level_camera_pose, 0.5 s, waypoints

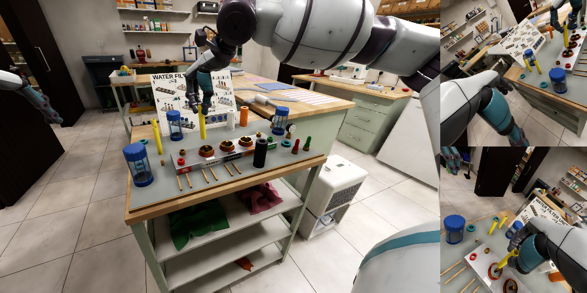R -58 175 517, -1 100 0, -67 -1 74, 8, tips 22 44 153, 34 73 155, 9 72 154. L -445 166 343, 1 100 1, -14 1 -99, 119, tips 21 14 152, 30 -130 154, 6 -130 154. Camera 392, 0 52 85, 100 0 0
R485544379499600500433499574008t500500500i500500500m500500500 L389542336501600501486501401119t500500500i500500500m500500500

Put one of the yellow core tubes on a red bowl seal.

R488550380500600500433501574000t501512496i499493498m500495498 L388542336
